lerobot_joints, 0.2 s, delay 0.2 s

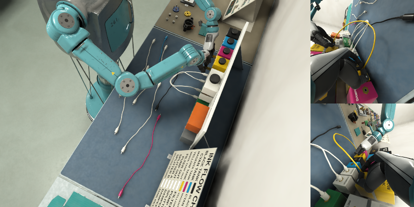R joints 60 11 -60 78 52 -55 -45, 565 41 147, 51 -1 -86, 2 100 0, 0, tips 19 37 106, 19 55 108, 7 45 63. L joints 58 42 -72 74 99 -38 -91, 569 198 55, 51 -2 -86, 4 100 0, 0, tips 20 -37 106, 20 -54 107, 7 -45 63. Torso joints 392. Base. Camera 551 -672 1088, -13 42 -90, 91 41 6
{"right_j1.pos": 59.7, "right_j2.pos": 10.9, "right_j3.pos": -60.5, "right_j4.pos": 78.4, "right_j5.pos": 52.4, "right_j6.pos": -55.0, "right_j7.pos": -45.2, "right_grip.pos": 0, "right_thumb_x.pos": 18.5, "right_thumb_y.pos": 37.3, "right_thumb_z.pos": 105.5, "right_index_x.pos": 19.2, "right_index_y.pos": 54.6, "right_index_z.pos": 108.0, "right_middle_x.pos": 6.5, "right_middle_y.pos": 45.1, "right_middle_z.pos": 62.7, "left_j1.pos": 57.7, "left_j2.pos": 41.6, "left_j3.pos": -71.5, "left_j4.pos": 73.9, "left_j5.pos": 99.1, "left_j6.pos": -38.4, "left_j7.pos": -91.2, "left_grip.pos": 0, "left_thumb_x.pos": 19.7, "left_thumb_y.pos": -36.5, "left_thumb_z.pos": 105.6, "left_index_x.pos": 19.8, "left_index_y.pos": -54.2, "left_index_z.pos": 107.3, "left_middle_x.pos": 6.6, "left_middle_y.pos": -44.9, "left_middle_z.pos": 62.8, "t1.pos": 392.4, "forward.pos": 0.0, "left.pos": 0.0, "turn_left.pos": 0.0}

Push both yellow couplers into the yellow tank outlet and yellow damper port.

{"right_j1.pos": 59.9, "right_j2.pos": 10.8, "right_j3.pos": -60.2, "right_j4.pos": 77.2, "right_j5.pos": 52.6, "right_j6.pos": -54.6, "right_j7.pos": -45.9, "right_grip.pos": 0, "right_thumb_x.pos": 19.4, "right_thumb_y.pos": 51.7, "right_thumb_z.pos": 97.4, "right_index_x.pos": 21.9, "right_index_y.pos": 39.8, "right_index_z.pos": 98.5, "right_middle_x.pos": 6.6, "right_middle_y.pos": 45.2, "right_middle_z.pos": 62.7, "left_j1.pos": 57.8, "left_j2.pos": 41.4, "left_j3.pos": -71.2, "left_j4.pos": 73.4, "left_j5.pos": 98.9, "left_j6.pos": -37.9, "left_j7.pos": -91.1, "left_grip.pos": 0, "left_thumb_x.pos": 19.8, "left_thumb_y.pos": -53.3, "left_thumb_z.pos": 95.8, "left_index_x.pos": 22.2, "left_index_y.pos": -37.1, "left_index_z.pos": 96.4, "left_middle_x.pos": 6.6, "left_middle_y.pos": -44.7, "left_middle_z.pos": 62.6, "t1.pos": 392.5, "forward.pos": 0.2, "left.pos": 0.0, "turn_left.pos": 0.0}
